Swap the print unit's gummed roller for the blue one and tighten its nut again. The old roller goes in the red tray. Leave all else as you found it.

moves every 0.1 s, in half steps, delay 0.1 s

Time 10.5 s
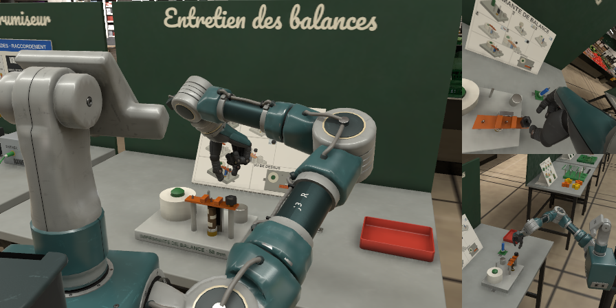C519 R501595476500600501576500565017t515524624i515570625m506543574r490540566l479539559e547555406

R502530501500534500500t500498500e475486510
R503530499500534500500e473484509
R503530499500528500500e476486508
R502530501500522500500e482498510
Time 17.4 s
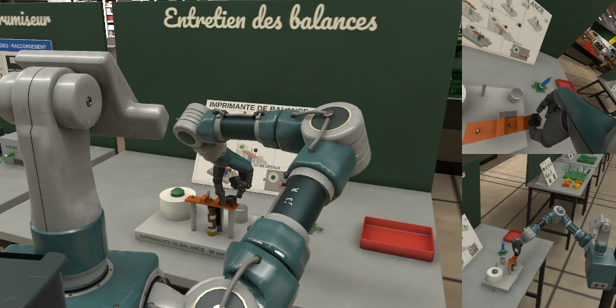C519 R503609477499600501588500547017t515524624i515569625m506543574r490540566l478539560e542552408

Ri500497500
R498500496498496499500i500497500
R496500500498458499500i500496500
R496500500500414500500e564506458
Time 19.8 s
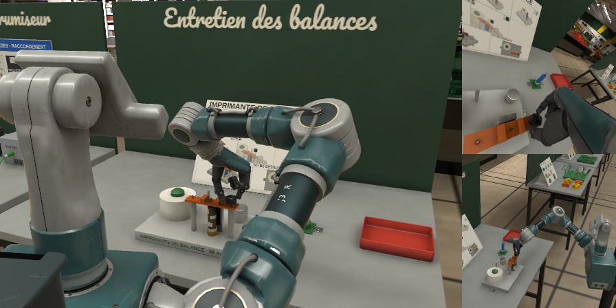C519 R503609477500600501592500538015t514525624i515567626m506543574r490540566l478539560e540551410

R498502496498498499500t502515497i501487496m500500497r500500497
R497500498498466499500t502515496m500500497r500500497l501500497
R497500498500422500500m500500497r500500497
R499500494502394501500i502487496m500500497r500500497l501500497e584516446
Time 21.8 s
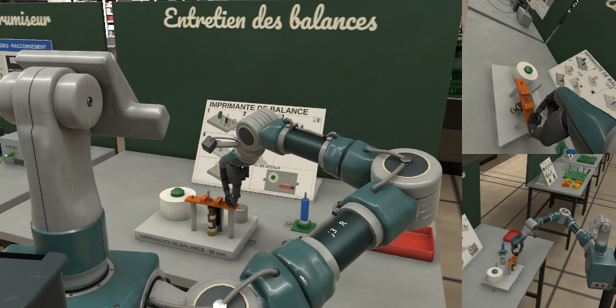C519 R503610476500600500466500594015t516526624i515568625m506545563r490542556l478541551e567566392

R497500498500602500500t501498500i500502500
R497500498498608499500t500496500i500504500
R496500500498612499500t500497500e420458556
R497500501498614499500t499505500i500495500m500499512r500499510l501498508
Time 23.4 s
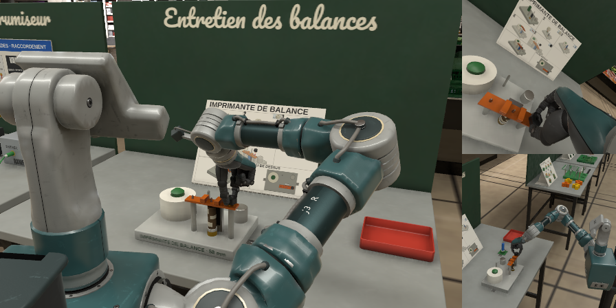C519 R503610476500600500539500592012t516527624i516566625m507544568r490540560l479540555e556556399

R499498497503398499500
R498498499503408499500t499510498i501487497m500500498l500500498e532540480
R498496499502438501500t500504499i501495499m500500501r500499500l500501500
R498494499t500499500i501500500r500499501l500500501
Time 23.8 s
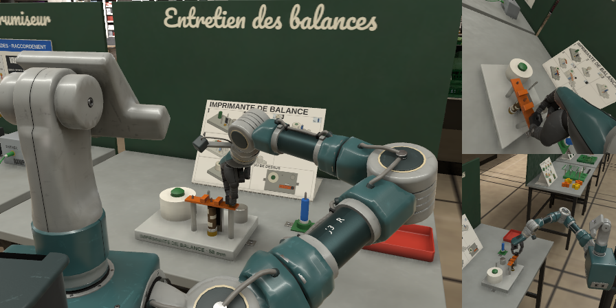C519 R503610476501600500467500594012t516527624i515566625m507544565r490541558l479540553e566565392

R498494499502524501500i500501500
R498496499500564500500t500499500i500502500
R497498498500588500500t500498500i500502500e470458517
R497500498499600502500t500496500i500504500
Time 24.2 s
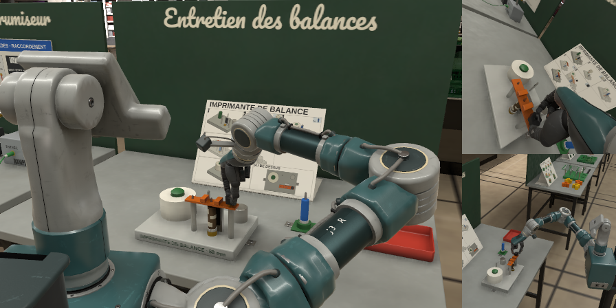C519 R503610476500600500478500597016t516525624i515568626m507544566r490540559l478540554e566564392

R496500500500606500500t500497500e437452543
R496500500498612499500m500500503r500500503l500500502
R498498499498614499500t499504500i500494499m500500508r500500507l501499506e413462559
R498500499498614499500
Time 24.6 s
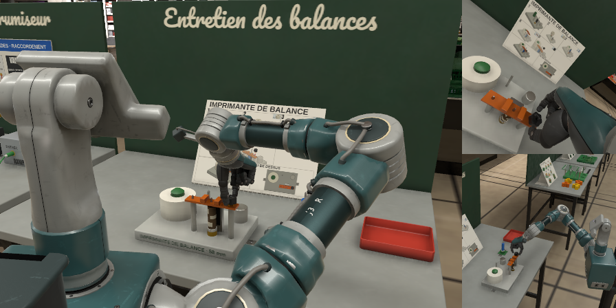C519 R503610476499600500551500586021t516522624i515572626m507544567r490540560l478540554e554554400

R497500498498600499500t499504500
R497504498498560499500t500499500i500501500l500500501
R498504496t500504499i500496499m499500499
Rt501510498i501490498m500500497r500500497l500500498
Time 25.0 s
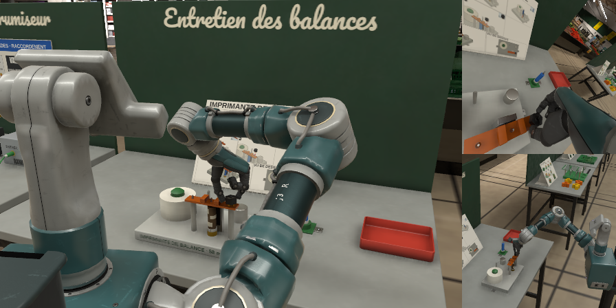C519 R503610477500600501593500536015t515525624i515568625m507544574r490540566l479539559e539551410

R498500496498486499500t501513497i501487497e504496493
R497500498498444499500m500500497r500500497l501500497
R498498496500406500500t501513497i502487497m500500497r500500497l501501497
R499498497502388501500t500512497m500500497r500500497e587522444
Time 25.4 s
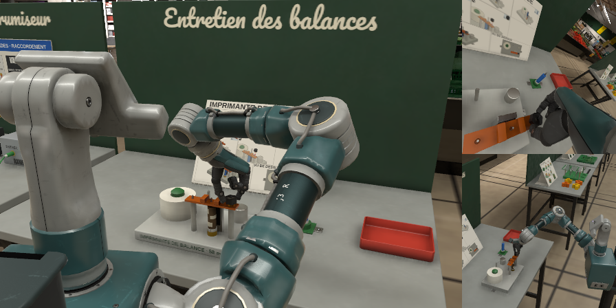C519 R503610476500600500587500550012t516528624i515567625m507544571r490540563l479539557e542551408

R498498496503386499500m500500497r500500497l500500498
R497498498503388499500m500500497r500500497l500500498
R498500499502392501500e565548453
R499498497502400501500t499512497i502486496m500500497r499501498l500501498
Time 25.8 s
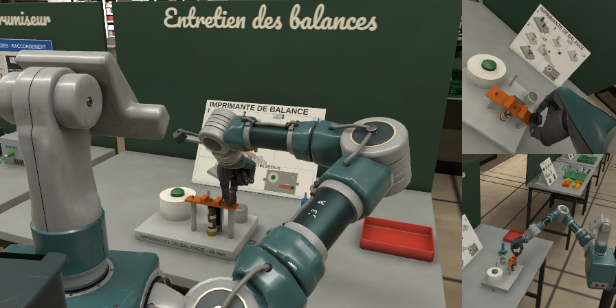C519 R503610476500600500523500597012t516528624i516566625m507544567r491540559l479540554e559558397

R498498499502406501500t499511497i502487496
R500496500502430501500t500505499i501494499m500500499r500500499
R500494500502468501500t501500500i499500500m500500502r501499501l500499501
R498494499502514501500t500499500i500501500
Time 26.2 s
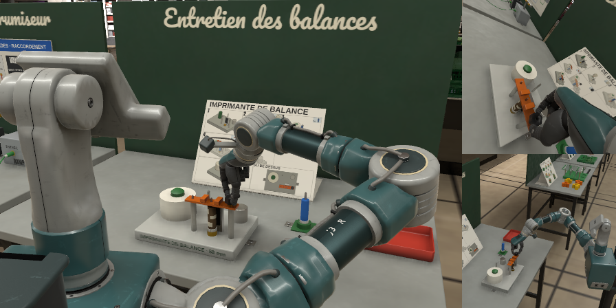C519 R503610476500600500459500591013t516527624i516566625m507544564r490541557l479541552e567566392

R497496498500558500500t499499500i500502500r500500501e487468501
R497498498499584502500t499499500i500502500
R497500498500598500500t500497500i500503500
R498500499498606499500t500497500i500503500e440452543
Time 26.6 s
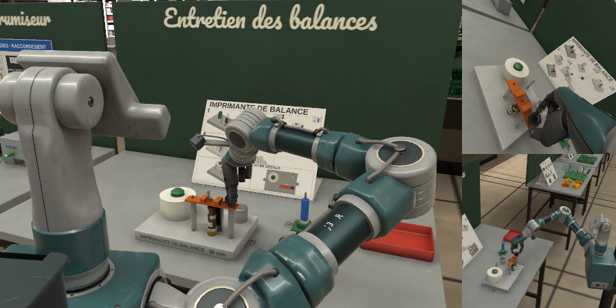C519 R503609476500600500490500600016t516525624i516569626m507544566r491540558l478539553e564561393

R496500500498612499500t500497500m500500503r500500502l501500502
R496500500498614499500t499503500i499497500m500500508r499500508l501500506e412460558
R497502498498614499500t499505500i499495500
R498498499498606499500i500495500l500500504
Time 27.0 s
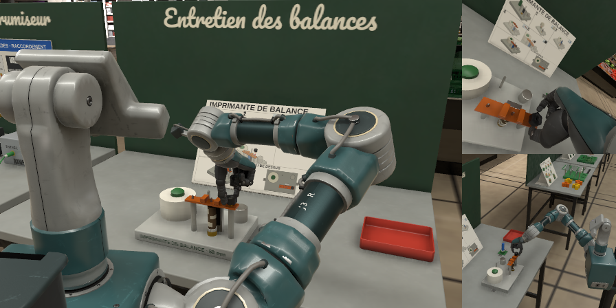C519 R503610476499600500565500576019t516523624i515571626m507544570r490540562l479539556e550552403

R498502496498568499500t500504500i500494500
R498504496498528499500t501503499i501495499e474498515
Rt501508498i501490497m500500498r500501498l500500498
R498500496498492499500t502513497i502486496m500500497r500500497
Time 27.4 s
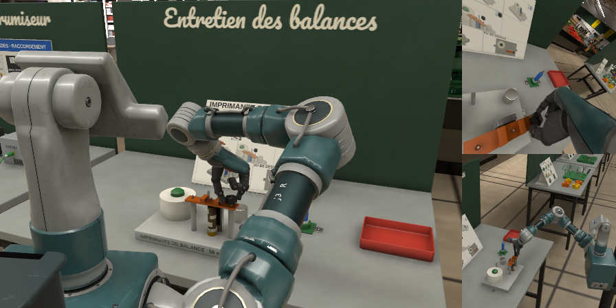C519 R503610476500600501594500535014t515526624i515567626m507544574r490540566l479539560e538550410

R497502498498452499500m500500497l501500497
R497500498500412500500t501514496i502486496m500500497r500500497e569510458
R498500496502390501500m500500497r500500497l501501497
R498500496503386499500m500500497r500500497e588532442
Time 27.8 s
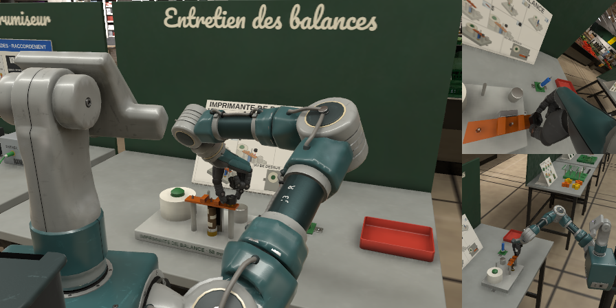C519 R503610476500600500578500563013t516527624i515566625m507544571r490540563l479539557e545551405

R498498499503388499500
R498498499501390498500t499513497m500500497r500501497l500500498
R499498497502396501500e555548461
R498498499502404501500m500500497r500501497l500500498
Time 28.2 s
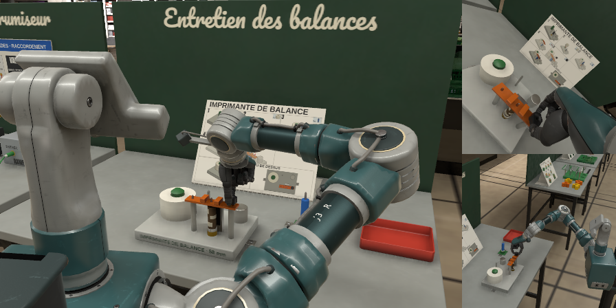C519 R503610476501600499508500600012t516528624i515566625m507544567r490540560l479540554e562559395

R498498499503424502500
R498498499503460502500m500501497r500501498l500501498
R498498499502488501500
hold
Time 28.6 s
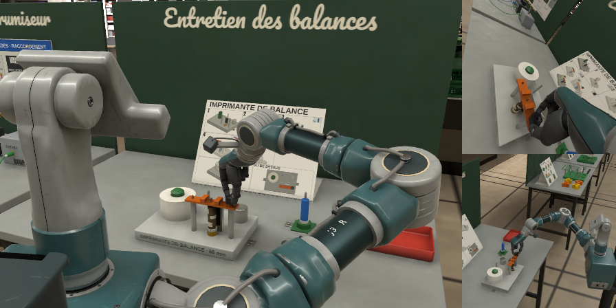C519 R503610476500600500457499590013t516527624i515566625m507545564r490541557l478541552e567566391

Rr500502499l500501500
Rt500507498i501492498r500501500
R498496499t500501500i500499500r500499500l500499500
R498494499500516500500t500499500i500501500l500499500
R498496499498550499500t500499500i500502500
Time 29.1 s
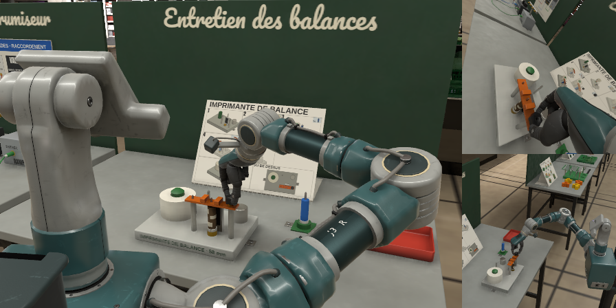C519 R503610476500600500458500591015t516526624i515567626m507545562r490542556l478541551e567566391

R497498498498580499500t500499500i500502500e475456510
R495498497500596500500t500498500i500502500
R497498498500604500500t500496500i500504500m500499504r500500503l501499502
R498502499498610499500t499496500m500499506r500499504l501499505e429454550
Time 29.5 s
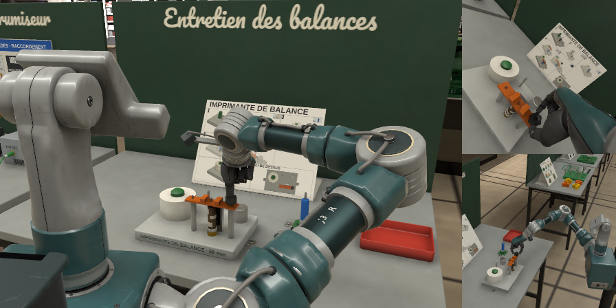C519 R503609476499600500515500599018t516524624i515570626m507545563r490541556l478541551e562558394

R497502501498612499500t499502500i500497500m499499511r500499509l501498508
R496500500499614497500t499506500i500494500e406468559
R497500498498612499500i500494500
R498500496498578499500t500501500i500494500
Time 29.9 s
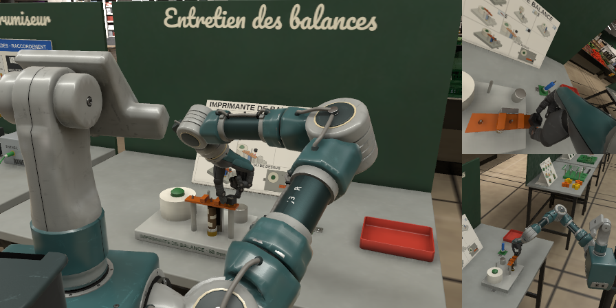C519 R503610477500600501583500556016t515525625i515568626m506544574r490540565l479539559e546550405

R498504496t501502499i500496499
R499504494498506499500t501508498i501491497m500500498r500500499l500501499
R498502496498498499500t502514497i502487496m500500497r500500497l501500497
R497500498498464499500t501515496i502486496m500500497l501500497
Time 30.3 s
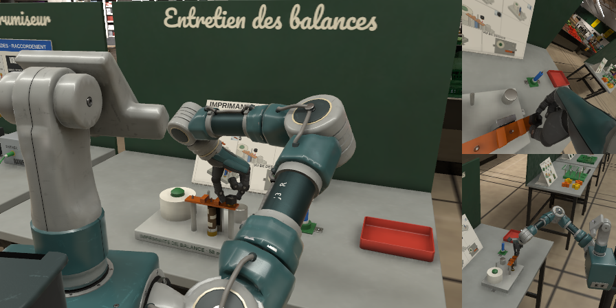C519 R503610476500600500594500535013t515526624i515566625m506544573r490540565l479539559e538550409

R497500498500418500500m500500497r500500497l501500497e561504460
R498500496502392501500m500500497r500500497l501500497
R498498496503386499500t501513497m500500497r500500497
R498500496501388498500t500513497m500500497r500500497l500500498e582540445
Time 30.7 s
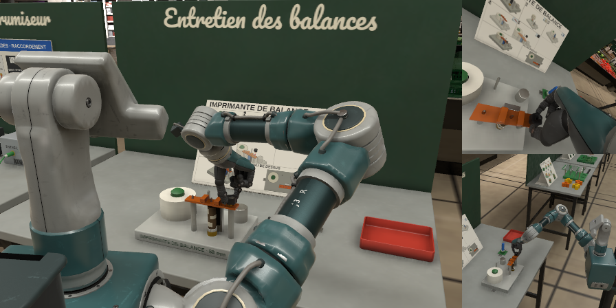C519 R503610476500600500558500581012t516527624i515566625m506544569r491540561l480539555e549551403

R498498496501390498500
R499498497502396501500t499513497m500500497r500501498l500501498
R499498497502402501500e543548473
R498498499502418501500t499508498i501490498
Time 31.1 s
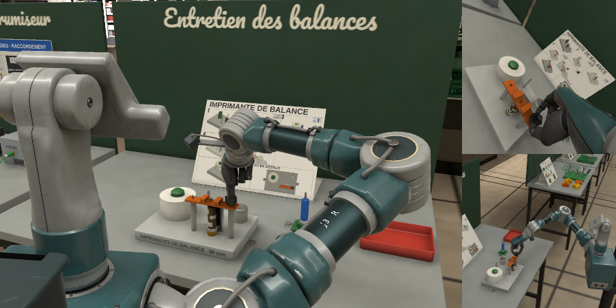C519 R503610476500600500484500599012t516528624i515566625m506544566r491540558l479540552e564560393

R500496500502454501500t500502500i500498500m500500501r500499501l500499501
R500494500501496503500t500499500i500501500m500500502
R498496499499542502500i500501500
R497498498500574500500t499499500i500502500e477460509
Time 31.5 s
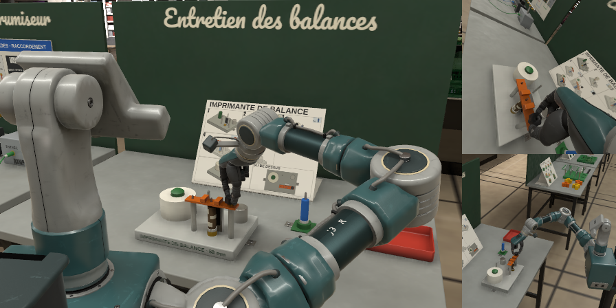C519 R503610476500600500463500593015t517526625i515568626m506544566r491539559l479539553e567565391

R495498497500594500500t500498500i500502500
R497500498500604500500t500495500i500505500m500500502r500500502l500500501e444450536
R497502501498610499500i500504500m500499503r500500504l500500503
R497500501498612499500t499501500i500499500m500500507r499501507l500500506e415456555
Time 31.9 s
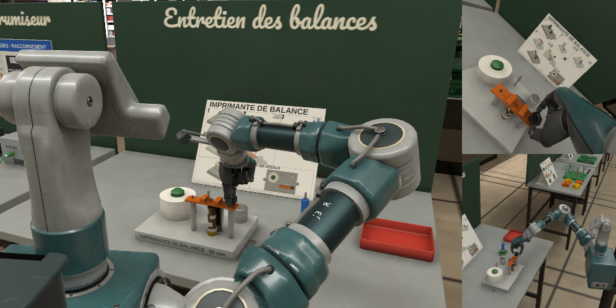C519 R503610476500600500531500595020t516522624i515572626m506544568r491539560l479539554e560556395

R497498498498614499500t499506500i500493500
R497500498498614499500
R497502498498586499500t500505500i500493499m500500501e429494545
R497504498498542499500t500503500
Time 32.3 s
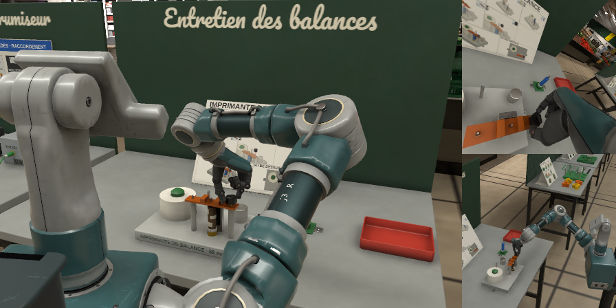C519 R503609476500600501590500544015t515526625i515568626m506544574r490540566l479539559e542549407

Rt501507498i501490497m500500498r500500498l500501499
Rt502513496i502485496m500500497r500500497l501500497
R498502496498470499500t502514496i502485496m500500497r500500497l501501497
R498500496498426499500m500500497r500500497
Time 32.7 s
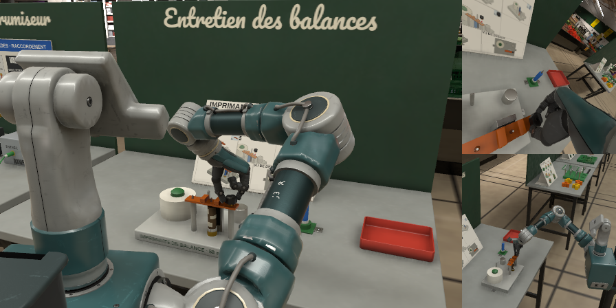C519 R503610477500600500593500536013t515527624i515566625m506544572r490540564l479539557e537549409

R498498496500396500500m500500497r500500497l501500498e582514448
R498500496502386501500m500500497r500500497l500500498
R498500496503386499500t499513497m500500497r500500497l500500498
R498498496503388499500e577548449
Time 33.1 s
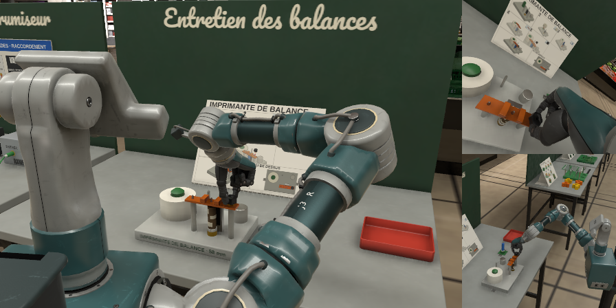C519 R503610476500600500545500590012t517527624i515566626m507544568r490540560l479540555e552552400

R497498498503394499500m500500497r500501497l500501498
R499498497502400501500
R501498498502412501500t499510498i502488497l500500499
R500496500502444501500t500503499i501496499m500500501r500499501l500499501e514524492
